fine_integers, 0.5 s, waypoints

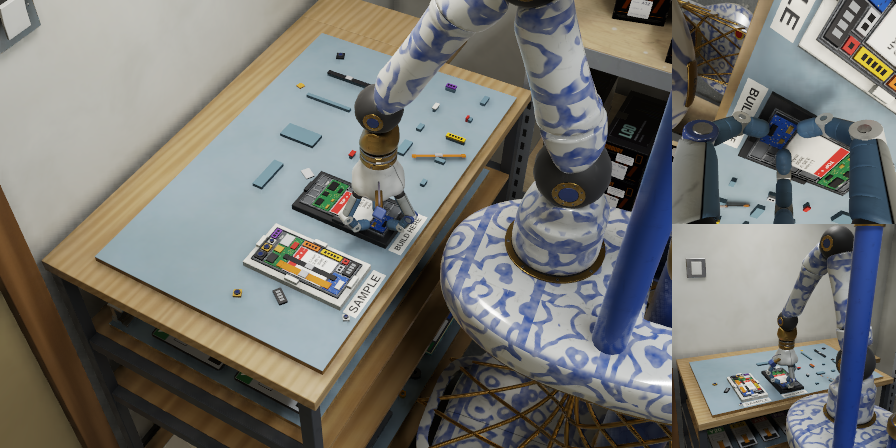R 353 40 33, 0 1 -100, 99 -12 0, 34, tips 0 -26 132, 21 12 133, -22 12 133. Base. Camera -15 966 1120, 29 -61 -74, -91 -40 -3
35335,4028,3251,-23520,-20775,-102,3427,0,-2610,13237,2108,1199,13270,-2178,1239,13260,0,0,0

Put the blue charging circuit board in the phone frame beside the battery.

35438,4008,2984,-23560,-20723,-117,3089,0,-2548,13199,1984,1178,13234,-2053,1175,13229,4,6,0
